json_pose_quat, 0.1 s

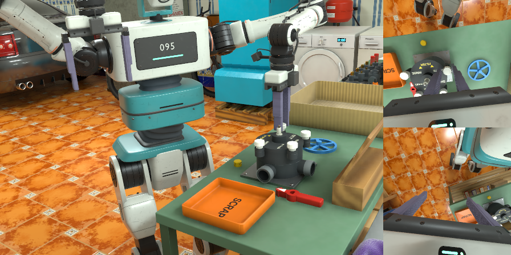R 290 -234 308, 0 0 -100, 0 100 0, 128. L 394 246 118, 0 0 -100, -51 86 0, 35. Camera 1325 -416 528, -87 35 -34, 40 91 -7
{"right": {"position": [0.290, -0.234, 0.308], "rotation": [0.000, 0.000, 1.000, 0.001], "gripper": 0.128}, "left": {"position": [0.394, 0.246, 0.118], "rotation": [0.000, -0.267, 0.964, -0.002], "gripper": 0.035}}

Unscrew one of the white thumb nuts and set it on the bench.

{"right": {"position": [0.290, -0.235, 0.308], "rotation": [0.000, 0.001, 1.000, 0.001]}, "left": {"position": [0.394, 0.246, 0.117], "rotation": [0.000, -0.039, 0.999, -0.002]}}
